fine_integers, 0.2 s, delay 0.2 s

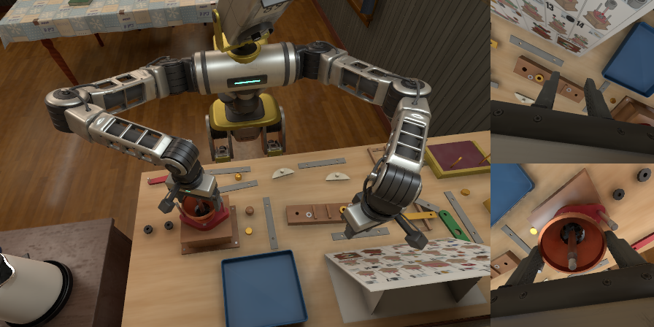R 407 -174 190, 0 0 -100, -37 -93 0, 95. L 550 203 223, 0 0 -100, 23 -97 0, 39. Base. Camera 745 -62 827, -57 3 -82, 12 99 -4
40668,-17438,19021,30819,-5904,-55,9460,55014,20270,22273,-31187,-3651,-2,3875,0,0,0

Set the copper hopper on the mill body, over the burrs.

40608,-17431,17669,30819,-5915,-61,8465,55009,20277,22273,-31187,-3653,-2,3875,0,-1,1
